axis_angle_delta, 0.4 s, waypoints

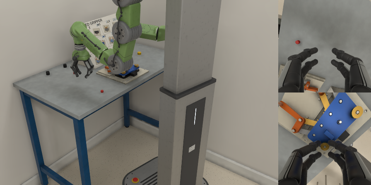R 377 23 71, 0 0 -100, -59 -81 0, 17, tips 19 -17 147, 18 17 147, -18 17 147, -18 -17 147. L 423 269 91, 1 0 -100, 81 59 0, 36, tips 18 26 146, 18 -26 147, -18 -27 147, -18 27 147. Base. Camera -922 957 776, 68 -55 -48, -63 -77 -1

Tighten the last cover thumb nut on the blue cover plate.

right position: -0.2 -0.1 -1.4; rotation: -0.01 0.28 -0.96 0.2; gripper: 0.7; thumb: 0.0 0.6 0.0; index: 0.0 -0.6 0.0; middle: 0.0 -0.5 0.0; ring: 0.0 0.5 0.0
left position: 0.0 0.0 0.0; rotation: 0.11 0.92 -0.37 0.2; thumb: 0.0 0.1 0.0; index: 0.0 0.0 0.0; middle: 0.0 0.0 0.0; ring: 0.0 0.0 0.0
base: 0.0 0.0 0.0
